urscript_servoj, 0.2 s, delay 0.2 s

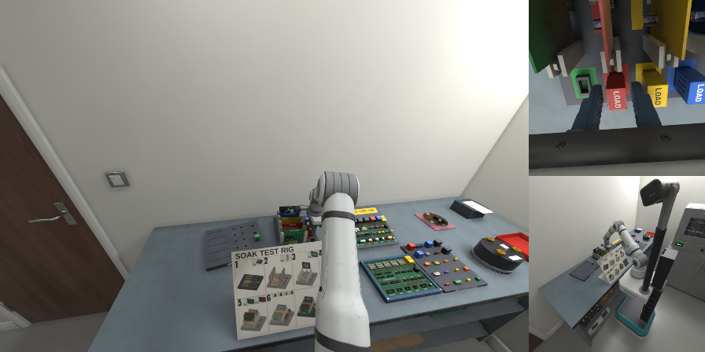R joints 20 52 82 0 46 -105, 652 -219 70, 1 0 -100, 100 -9 1, 32. Torso joints 583. Base. Camera 14 136 791, 86 -13 -49, -15 -99 0
servoj([0.3556, 0.8993, 1.4365, 0.0050, 0.8003, -1.8364])
rq_move(182)
set_torso([0.583])
set_base([0.000, 0.000, 0.0000])

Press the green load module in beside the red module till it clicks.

servoj([0.3431, 0.8289, 1.4473, 0.0044, 0.8600, -1.8276])
set_base([0.000, 0.000, -0.0001])
